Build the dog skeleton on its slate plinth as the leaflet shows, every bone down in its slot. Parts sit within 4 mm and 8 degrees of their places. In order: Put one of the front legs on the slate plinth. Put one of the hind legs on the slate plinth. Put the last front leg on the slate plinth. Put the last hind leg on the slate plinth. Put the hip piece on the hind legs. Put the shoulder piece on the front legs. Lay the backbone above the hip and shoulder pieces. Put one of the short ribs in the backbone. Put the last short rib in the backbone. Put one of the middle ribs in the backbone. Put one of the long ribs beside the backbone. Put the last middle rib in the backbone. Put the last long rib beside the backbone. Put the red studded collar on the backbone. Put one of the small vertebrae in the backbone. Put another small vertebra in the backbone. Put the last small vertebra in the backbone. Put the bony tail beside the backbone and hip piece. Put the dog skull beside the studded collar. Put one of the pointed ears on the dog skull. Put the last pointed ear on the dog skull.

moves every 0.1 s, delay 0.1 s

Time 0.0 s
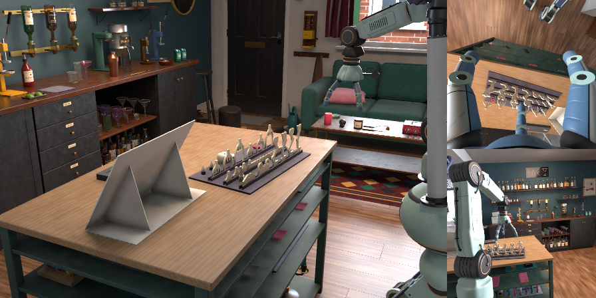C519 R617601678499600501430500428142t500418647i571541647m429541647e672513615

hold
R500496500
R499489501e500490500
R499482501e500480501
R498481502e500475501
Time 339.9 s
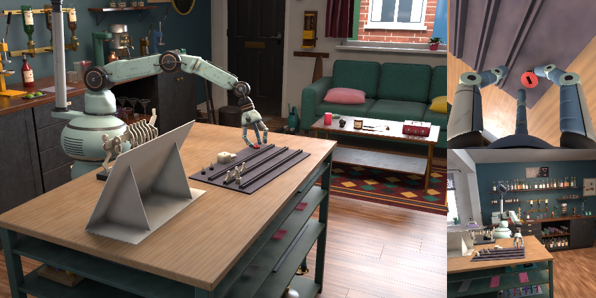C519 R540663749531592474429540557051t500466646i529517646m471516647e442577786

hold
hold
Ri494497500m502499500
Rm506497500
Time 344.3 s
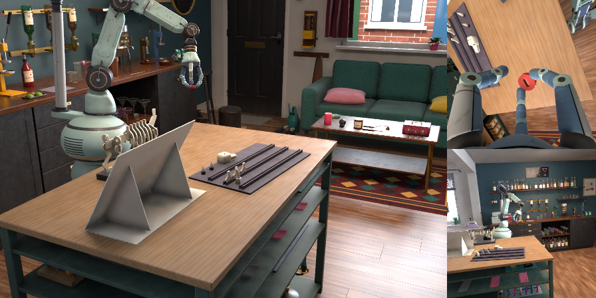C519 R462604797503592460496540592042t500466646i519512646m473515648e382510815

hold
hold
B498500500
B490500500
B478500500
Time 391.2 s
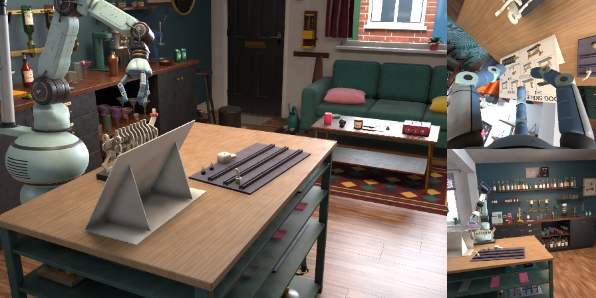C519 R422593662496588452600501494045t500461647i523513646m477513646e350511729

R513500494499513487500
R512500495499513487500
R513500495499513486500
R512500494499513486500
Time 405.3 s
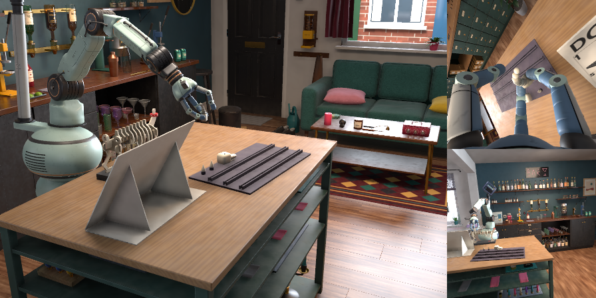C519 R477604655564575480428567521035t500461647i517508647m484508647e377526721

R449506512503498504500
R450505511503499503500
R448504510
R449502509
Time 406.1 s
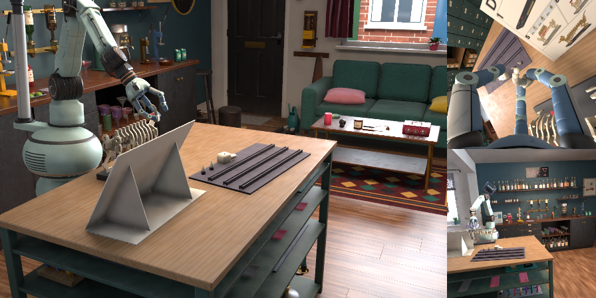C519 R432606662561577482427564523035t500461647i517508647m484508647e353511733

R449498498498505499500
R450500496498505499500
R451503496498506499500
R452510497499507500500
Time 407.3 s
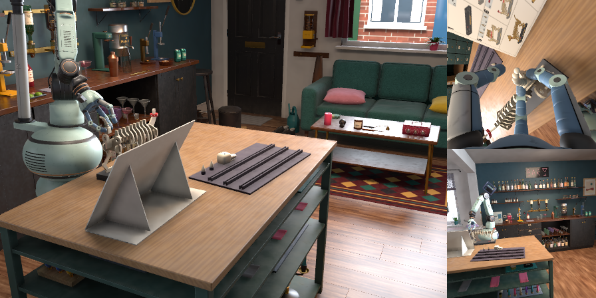C519 R392618661558576470433566535035t500461647i517508647m484508647e340507736

hold
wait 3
R499502499501501502500
R498504498502502503500
R499506498501502503500
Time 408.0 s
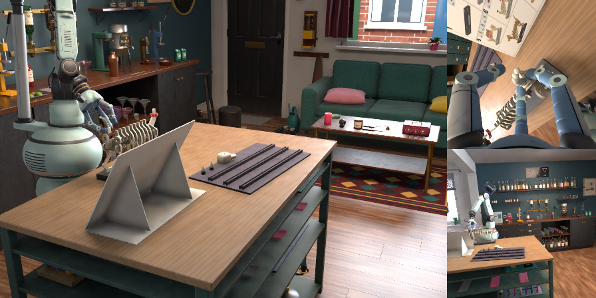C519 R392618660557577471432564536035t500461647i517508647m484508647e340507736

R500507499
R500506500
R500505500
hold
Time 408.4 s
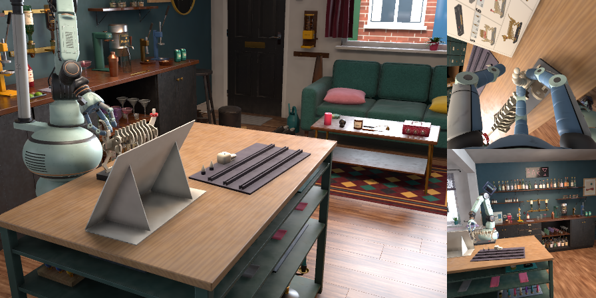C519 R392621660555578470431562537035t500461647i517508647m484508647e341508734

hold
hold
R500502500
R500505500
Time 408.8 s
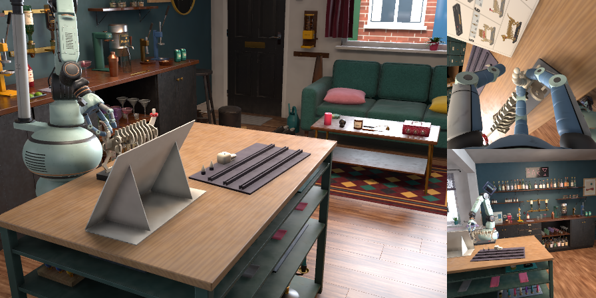C519 R392621660555578470431562537035t500461647i517508647m484508647e341508734

R500507500
R500507500
R500506500
hold
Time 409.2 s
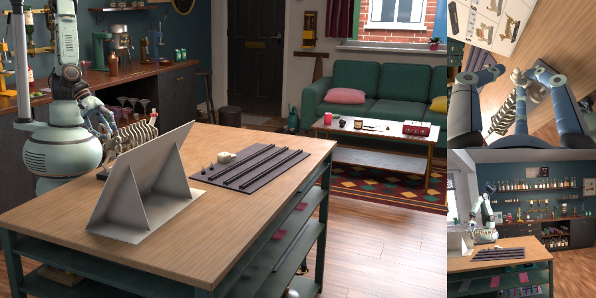C519 R392624660555578470431562537035t500461647i517508647m484508647e342509732

R500501500
hold
R500501500
hold
Ri505503500m495503500
Ri504503499m496503499
Ri504503499m496503499
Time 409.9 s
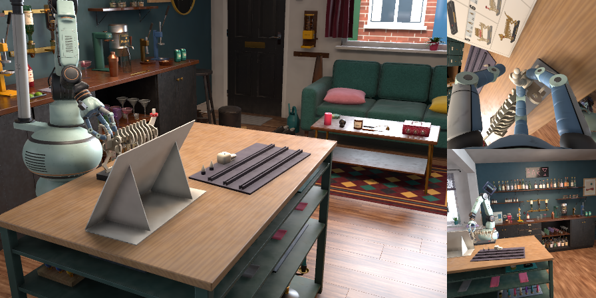C519 R392625660555578470431562537037t500461647i518509647m482509647e342509731

Ri505503500m495503500
Ri504503500m496503500
Ri502502501
Rm499501500
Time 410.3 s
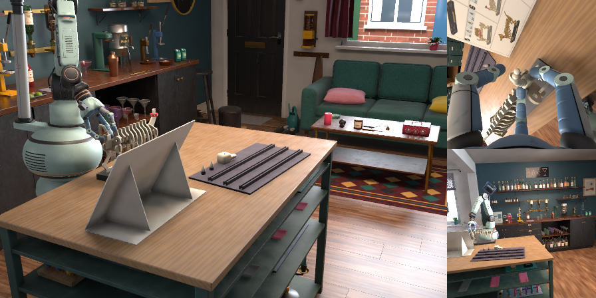C519 R392625660555578470431562537046t500461647i523513647m477513646e342509731

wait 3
R498496501t500496500i514508499m486509500
R497491502
R494483503t500497500
R492476504i506504500
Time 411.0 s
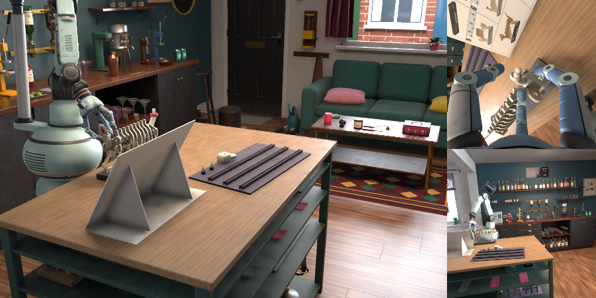C519 R391622661555578470431562537064t500457647i534519646m466520647e340507735

R491472505m498501500
R491471505500499500500
R494475505499497501500
R500482505498494503500
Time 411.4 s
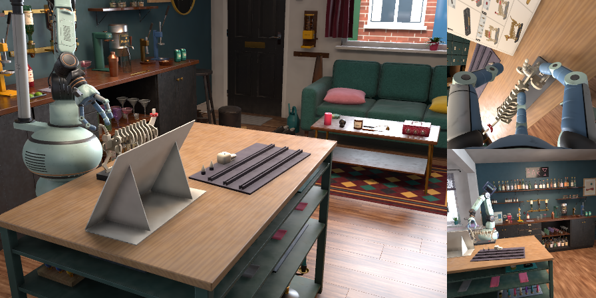C519 R387610663555578470431563536070t500457647i537522647m463522646e335505747

R508491505496490505500
R513498505494486506500
R515503505493485506500
R517505505492484506500
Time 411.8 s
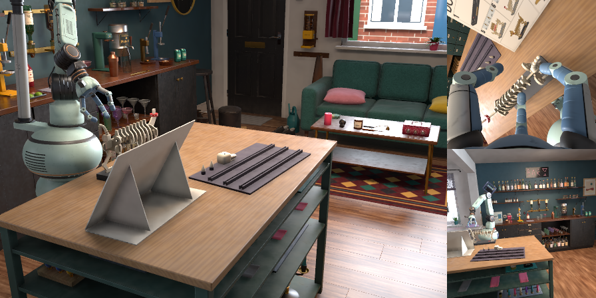C519 R391607665554580474422559520070t500457647i537522647m463522646e336505748

R517505506492484506500
R517505506493483507500
R517505505493483507500
R518505505492484507500
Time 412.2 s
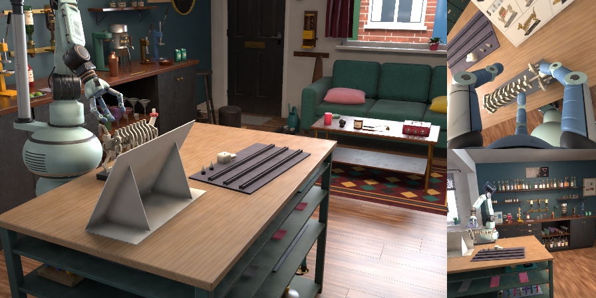C519 R397609667552582477415552497070t500457647i537522647m463522646e338506746

R518505506492484506500
R517504506493484506500
R517505506492484507500
R517505506492484507500
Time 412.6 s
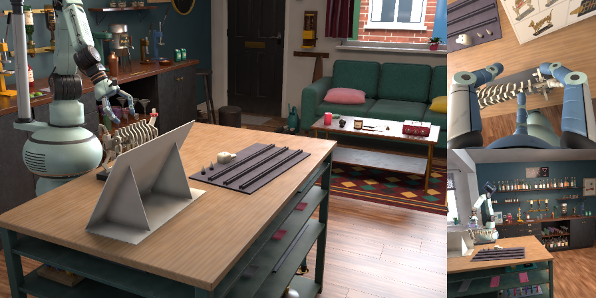C519 R406611670548585479414540467070t500457647i537522647m463522646e342506744

R517505506493484506500
R517505506493483506500
R517505505492484507500
R517504505492484507500
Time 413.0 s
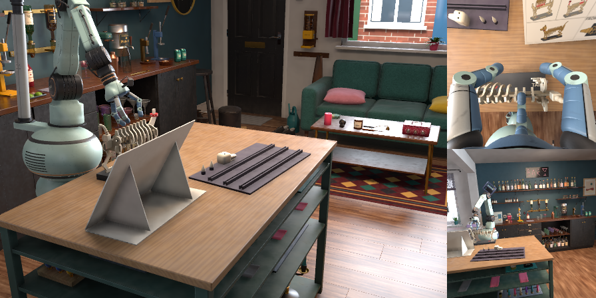C519 R413614673544588481422526443070t500457647i537522647m463522646e346507742

R518505506492484506500
R517506506493484506500
R517505506493484507500
R517506506492484507500
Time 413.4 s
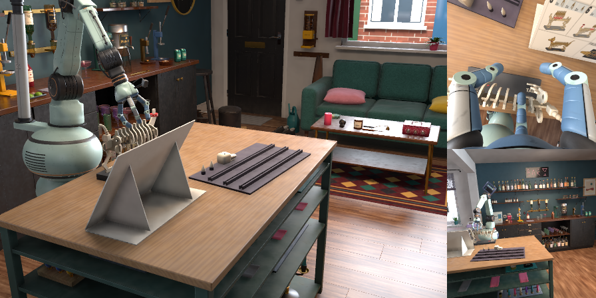C519 R420616675539590480437511423070t500457647i537522647m463522646e351509740

R517507506492484506500
R518506506493484506500
R517507506493484507500
R517507506492484507500
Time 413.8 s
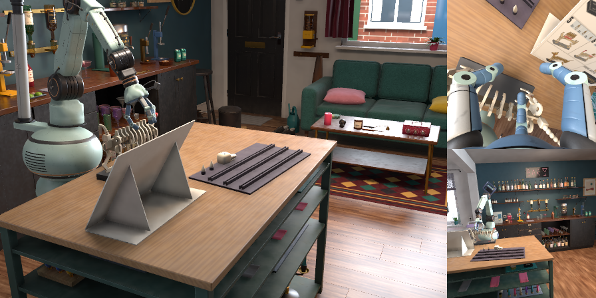C519 R427618677535591479454497411070t500457647i537522647m463522646e355510740

R517507506492484507500
R517506506493484506500
R517507506493484506500
R517507505493484507500
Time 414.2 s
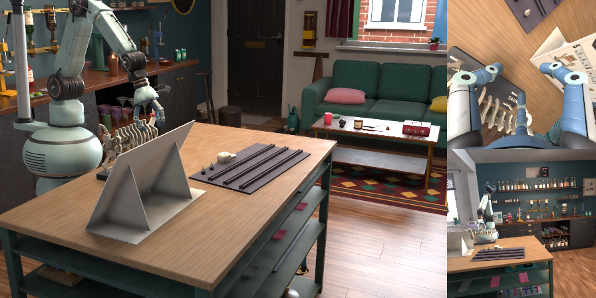C519 R435622680530592476480481404070t500457647i537522647m463522646e363513739

R517507506493484507500
R517507506493483506500
R517507506494483504500
R517506505496482504500
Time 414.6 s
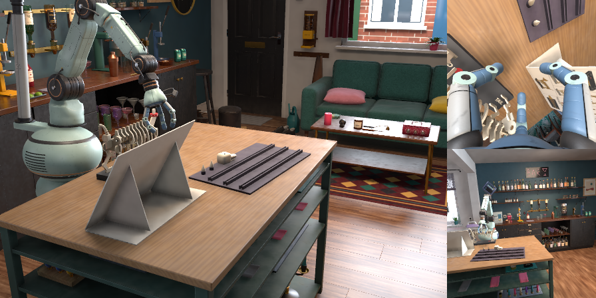C519 R443625682527592473507470405070t500457647i537522647m463522646e369516738

R517507505497482504500
R517507505497482503500
R517507506497481503500
R516507506498481503500
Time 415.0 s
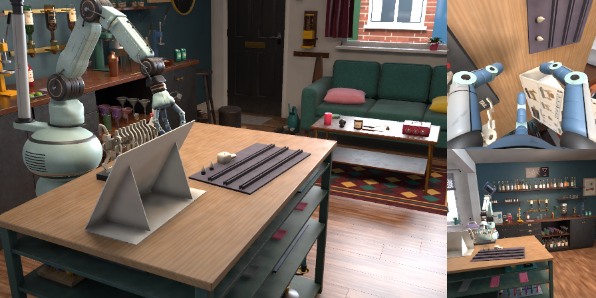C519 R450628685529593476534467412070t500457647i537522647m463522646e374519737

R517507505498481503500
R517507505498482503500
R517507506498482503500
R517506506498481503500
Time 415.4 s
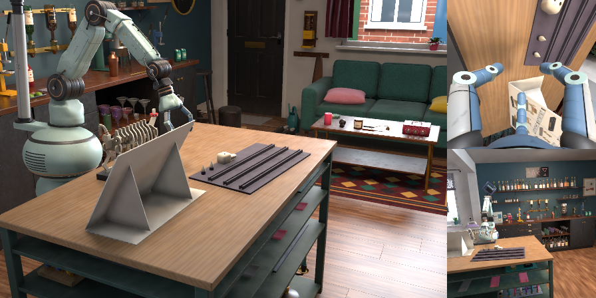C519 R457631687530593481556466424070t500457647i537522647m463522646e378522736

R517507505498481503500
R517507505498482503500
R517508505498482503500
R517508506497481503500
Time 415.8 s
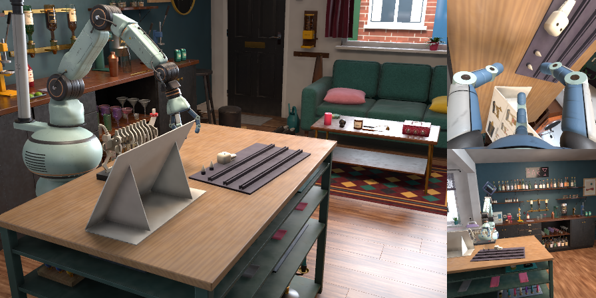C519 R465634690530594487578468447070t500457647i537522647m463522646e384527733

R517508506497481503500
R517508506498481503500
R517508505498481503500
R517509505498482503500
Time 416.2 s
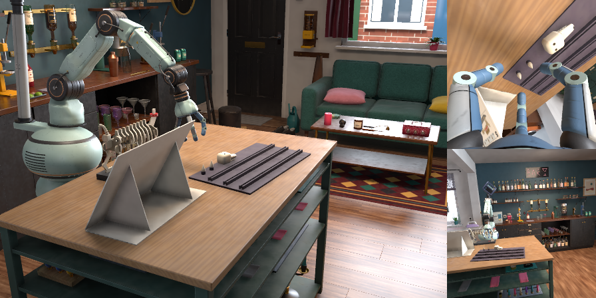C519 R471637692528595491590470469070t500457647i537522647m463522646e389531732

R517509505498481503500
R518509506497481503500
R518509506497482503500
R517509506498481503500
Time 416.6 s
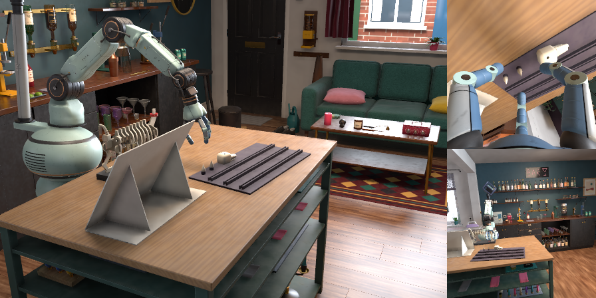C519 R480641695525597495597475500070t500457647i537522647m463522646e397540731

R517509505498481503500
R517509505498481503500
R517509506497482503500
R517509506497482503500
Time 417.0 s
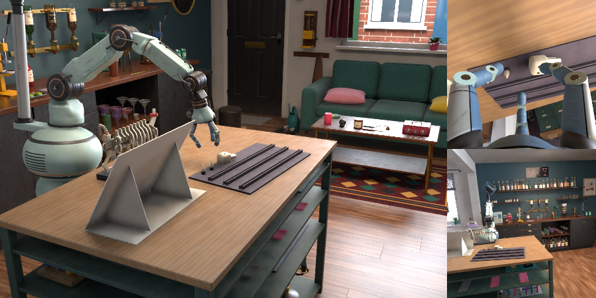C519 R487645697521598498594480529070t500457647i537522647m463522646e403549730

R518509506498481503500
R518509505498481503500
R517509505497482503500
R516510505497483503500
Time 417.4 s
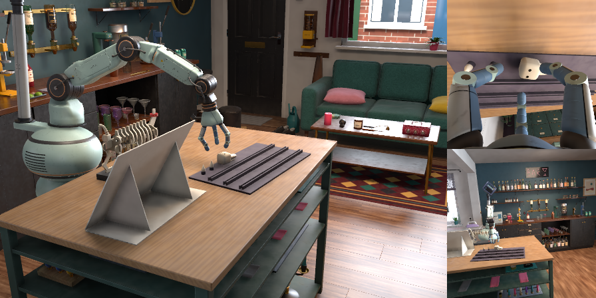C519 R495649700516599500583487554070t500457647i537522647m463522646e409560730

R514512505498485502500
R511514504499489501500
R506513502499494501500
R502510500
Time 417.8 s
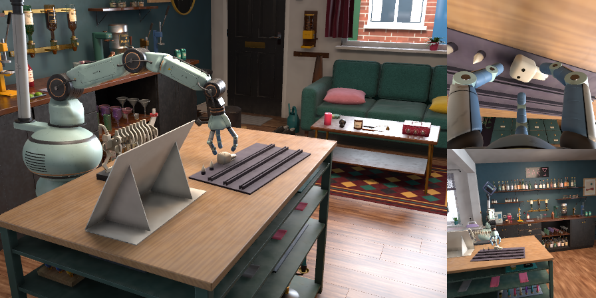C519 R500654702513599500571491570070t500457647i537522647m463522646e413570729

R501505500
hold
hold
hold
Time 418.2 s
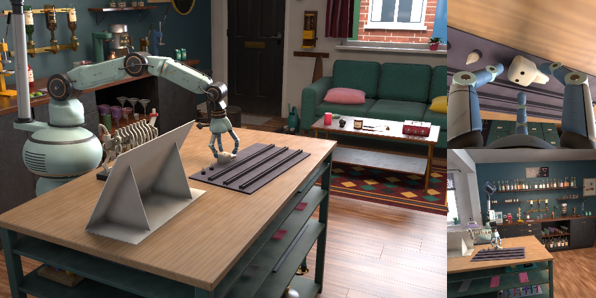C519 R500656702513599499571491570070t500457647i537522647m463522646e413571729

hold
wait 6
R501503501501499500500
R502506502
R501510502
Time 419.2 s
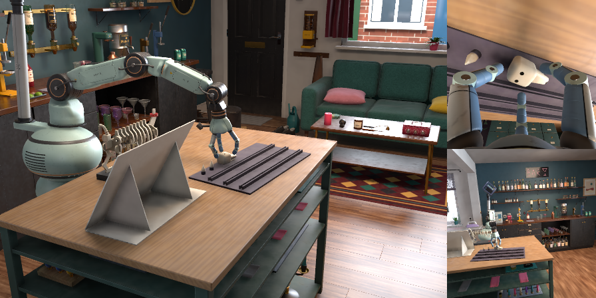C519 R500657702513599500570491571070t500457647i537522647m463522646e413572729

R501511501
R500510501
R500506500
hold
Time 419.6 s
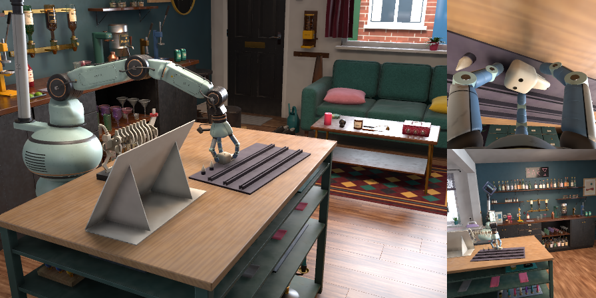C519 R501662702513599500570491571070t500457647i537522647m463522646e414574729

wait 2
Rt500505500i496497500m504497500
hold
Rt500505500i496498500m504497500
Rt500505500i495498500m504498500
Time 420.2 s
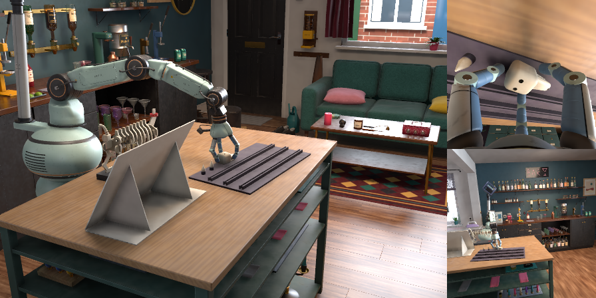C519 R501662702513599500570491571062t500461647i534520647m466519647e414574729

Rt500505500i495498500m504498500
Rt500505500i496497500m504498500
Rt500505500i496497500m504498500
Rt500505500i496497500m504498500
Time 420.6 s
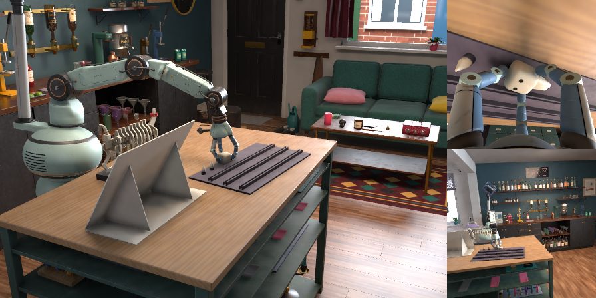C519 R501662702513599500570491571052t500467647i530517647m470517647e414574729

Rt500501500i499500500m501500500
Rt500506498i492495497m508495497
Rt500512496i484491494m516490494
Rt500517493i478487490m522487490
R500498500i479488491m521489491
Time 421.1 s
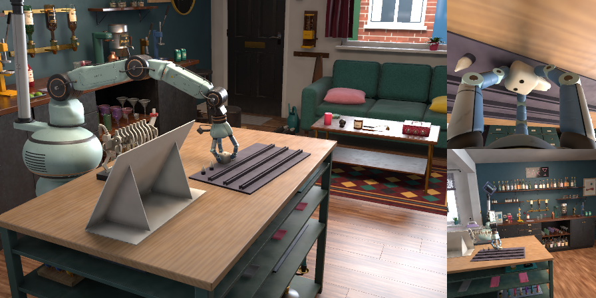C519 R501662702513599500570491571047t500469646i528516646m472515646e414574729

R500494500t500516494
R500486500
R500479500t500515495m520489492
R496473502i479489491
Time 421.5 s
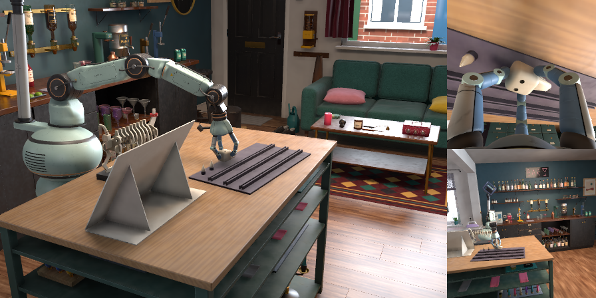C519 R501656702513599500570491571047t500470646i528516646m473516646e413572729

R489469504500499500500
R480467507500497500500
R470467510500496500500
R463467513500496500500
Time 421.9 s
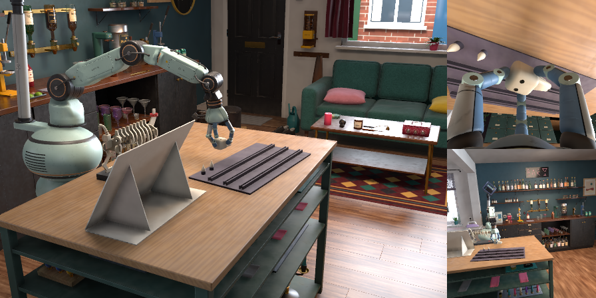C519 R493643705513599500567491573047t500470646i528516646m472516646e407554733

R460467514500495501500
R458468514500495501500
R458470514500495501500
R458471515500495501500
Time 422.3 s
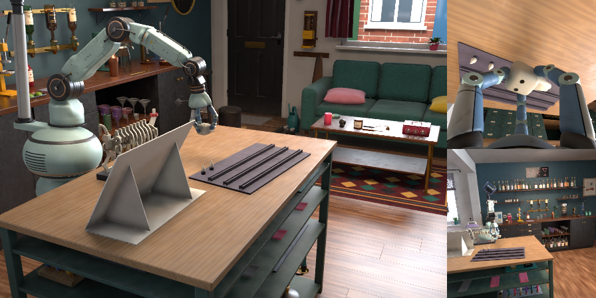C519 R475629711514599501562491578047t500470646i528516646m472516646e392533739

R458472515501495501500
R458473515501495501500
R458473515500494501500
R457473515500494501500
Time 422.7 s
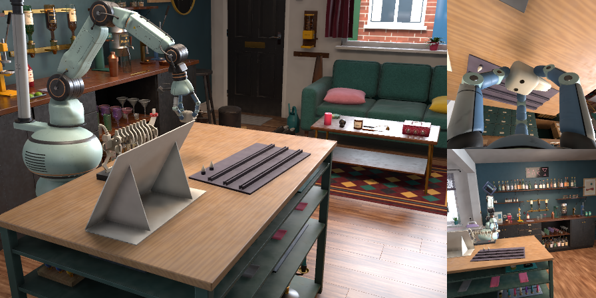C519 R457618718514599502556491582047t500470646i528516646m472516646e375519745

R456474515500495501500
R455476516501495501500
R454478516501494501500
R459483514500495501500
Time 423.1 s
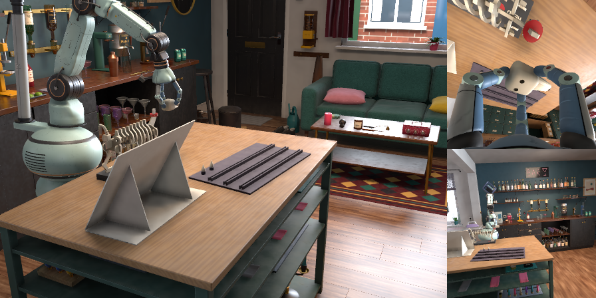C519 R440609724514599503550490586047t500470646i528516646m472516646e361511750

R466490512500496501500
R478497508500497501500i478490491m520490492
R489502504500498501500
R496504501
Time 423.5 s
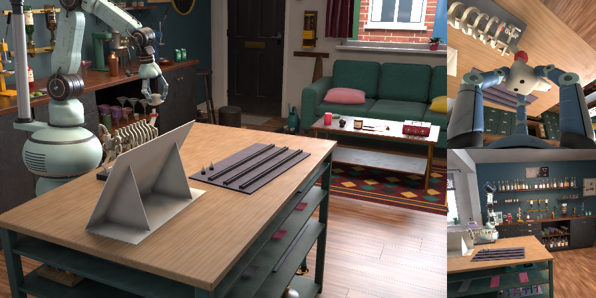C519 R427606729513599504545491589047t500470646i528516646m472516646e346507756

hold
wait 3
Rt500514495m521491492
hold
hold
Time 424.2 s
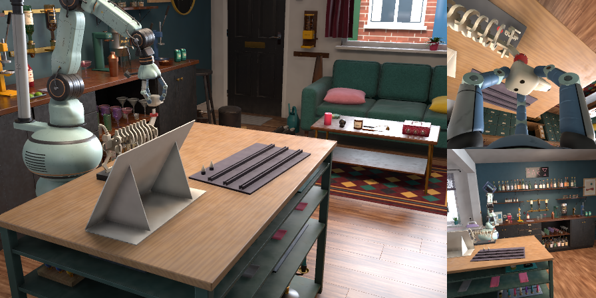C519 R426607729512599504545491589047t500470646i528516646m472516646e346507756

R499502500501500501500
R499504500
R499505500500499501500
R499507500500499501500
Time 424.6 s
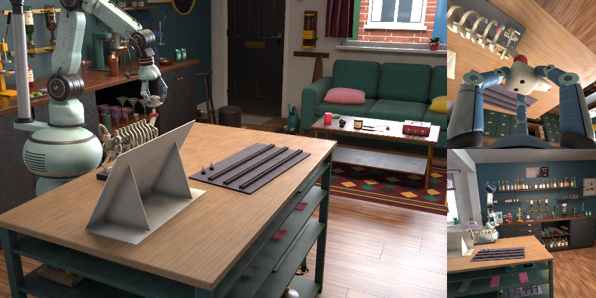C519 R426608729511599505545491589047t500470646i528516646m472516646e347507755

R499507500
R500506500
R500504500
R500502500
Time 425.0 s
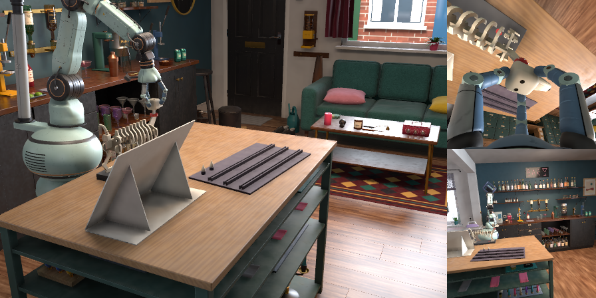C519 R426611729510599505544491589047t500470646i528516646m472516646e349507755

R500501500
hold
hold
hold
R500503500
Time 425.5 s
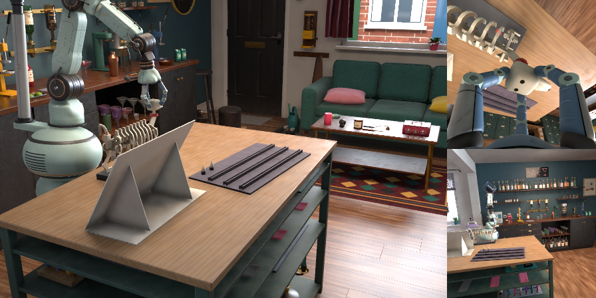C519 R426611729511599505544491589047t500470646i528516646m472516646e349507755

R500506500
R500508500
R500508500
R500506500
